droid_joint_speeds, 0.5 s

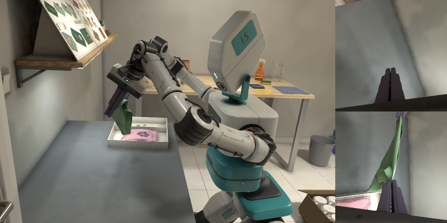R joints 122 36 -78 98 97 -91 -17, 506 -107 285, 53 20 -82, 85 -18 50, 3. L joints 116 28 -72 81 92 -97 128, 551 101 286, 46 -19 -86, 82 -27 50, 2. Torso joints 193. Base. Camera 451 1064 632, -10 -94 -33, -99 9 5

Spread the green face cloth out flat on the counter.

[0.00, 0.00, 0.00, 0.00, 0.00, 0.00, 0.00, 0.96, -0.01, 0.04, 0.01, 0.01, 0.00, 0.00, -0.03, 1.00, 0.000, 0.000, 0.000, 0.000]
